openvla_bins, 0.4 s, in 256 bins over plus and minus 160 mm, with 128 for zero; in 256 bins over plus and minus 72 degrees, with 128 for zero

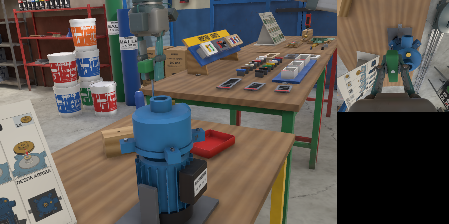R -35 -86 694, 5 95 29, 87 10 -49, 20. Base. Camera 451, -5 -95 -31

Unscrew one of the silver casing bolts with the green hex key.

128 127 125 132 213 156 29 128 128 128
